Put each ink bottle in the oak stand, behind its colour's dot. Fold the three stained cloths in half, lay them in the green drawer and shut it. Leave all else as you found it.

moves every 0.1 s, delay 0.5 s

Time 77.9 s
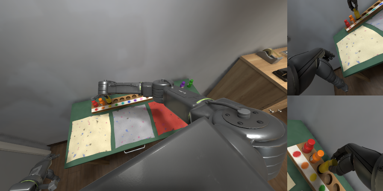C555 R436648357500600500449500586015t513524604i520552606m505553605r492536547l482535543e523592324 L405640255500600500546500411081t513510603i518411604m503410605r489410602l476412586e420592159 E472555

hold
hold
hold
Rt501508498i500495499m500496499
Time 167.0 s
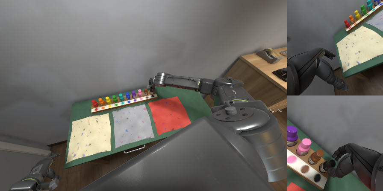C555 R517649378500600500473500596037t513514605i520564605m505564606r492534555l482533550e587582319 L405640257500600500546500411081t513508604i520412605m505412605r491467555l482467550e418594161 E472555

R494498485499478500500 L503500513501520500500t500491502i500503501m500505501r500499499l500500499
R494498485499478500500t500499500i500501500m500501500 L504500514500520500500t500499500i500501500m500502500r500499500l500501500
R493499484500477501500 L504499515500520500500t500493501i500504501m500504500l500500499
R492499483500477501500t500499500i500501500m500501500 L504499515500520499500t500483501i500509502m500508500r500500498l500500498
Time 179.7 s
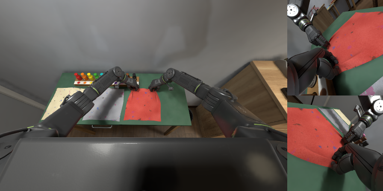C562 R521670354500600500400500503000t515542596i518553603m504551600r492534552l482533548e575595296 L481670356500600500400500503000t515456595i519449602m505449600r492466553l483467547e432601295 E500562

R496499499t499491502i501507502m500504502 L502499499t499509502i500497501m500497501r500500502l500500501
R497500499t500498501i501501501m500499501r500500501l500500501 L503500499t500501501i500501501m500501501r500500502l500500503
R497501499t500498501 L503500499i500501500l500500502
R497501499t500502501i500499501m500498501 L503500499t500497500i500503500m500502500r500500501
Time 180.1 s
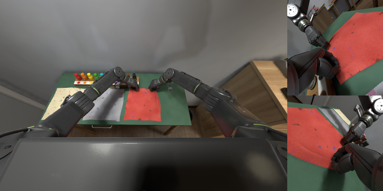C562 R520670354500600500400500503008t514533601i519552603m505553603r492534553l482533547e575595296 L482670356500600500400500503009t514468602i519446604m505446603r492466552l483467547e433601295 E500562

R497501499t500508498i500497499m500498499 L503500499t500491498i500504499m500503499
R497501499t502525492i499489497m499490496r500500498l500500498 L503500499t502477493i499510497m500508497r500500498l500500498
R496501499t504539482i498482493m499484492 L503500499t504466485i498516494m499514493
Rt505534481i497484493m499484492r500500498l501500498 L503500499t505468482i498517493m499516492r500500497l501500498
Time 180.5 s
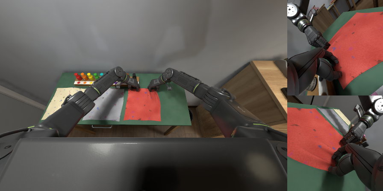C562 R519670354500600500400500503022t513522604i520557605m505557605r492534555l482533550e574595297 L483670356500600500400500503024t513479605i520443606m505443605r492466555l482467549e433601296 E500562

R497499498t504525484i497486494m500488494r500500498l501500498 L503499498t504477486i498514494l501499498
R497500498t504525485i498485494r500500498 L503499498t503478487i497515494m500510496r500500498
R497500499i499484493m499489495r500500498l500500498 Lt503479487m500510496r500500498l500500498
R497500499t504526484i498483493m497488495r500500498l500500498 L502499499t504478486i497517493m500511495r500500498l500500498
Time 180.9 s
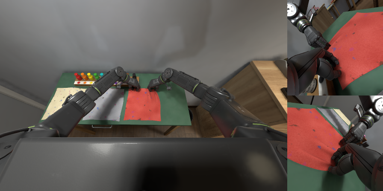C562 R518670354500600500400500503002t513535601i520549604m505550603r492534554l482533549e573596297 L484670356500600500400500503002t514465601i519451604m505449603r492466554l482467549e434601296 E500562

R497500499i497483493m498487494r500500498 L502499499t504477485i497518492m500512494r500500498
R497500499t506526483r500500498l500500498 L503499499i498519492m500512494r500500498l500500498
Rt505527483i500482492m502488494r500500498 Lt504476484m500513494r500499498l500499498
R498500499i500482492l500501499 L501500499t504475484i495517492
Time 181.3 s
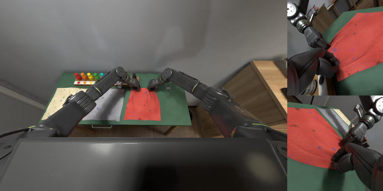C562 R517670354500600500400500503000t514538601i519550604m507547602r492534552l483533547e573596297 L485670356500600500400500503000t514459600i519451604m504455601r492466551l483466546e434601296 E500562

Rt503525483i499481491m499489494r499501499l500501499 Li498519491
Rt502525483m500490494 Lt505475483m500513493r499499499l500499499
Ri494481492l500501499 Lt505474482
Rr500501499 Li497519490
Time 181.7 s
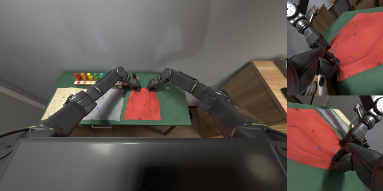C562 R516670354500600500400500503000t514540600i516549604m505544602r492534549l482533545e572596297 L486670356500600500400500503000t513458600i519453604m503456602r492466549l482466544e435601296 E500562

Rt502525483i494481491m499489494 Lm499514492r500499499
R500501499t502526483i495480491r500501499
hold
Rt502527482m499489493
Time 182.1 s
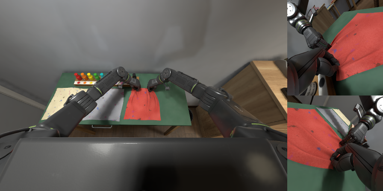C562 R516670354500600500400500504000t516542600i522549605m505542601r491534548l482534543e572596297 L486670356500600500400500503000t513458600i519454605m505456603r492465547l482465543e435601296 E500562

Ri495479490r500501500 Lt505474482
hold
Rt503528481m499488493
hold
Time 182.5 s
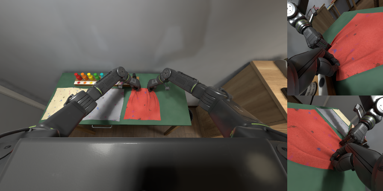C562 R516670354500600500400500503000t516541601i521548605m504541602r491535547l482535543e572596298 L486670356500600500400500503000t513458600i519454605m505456603r492464547l482465542e435601296 E500562

R500498499 L500496499
R500493498e506495502 L500491498
R500487497m499487492 L500486497
R500482495t503528480i494478489 L500482495
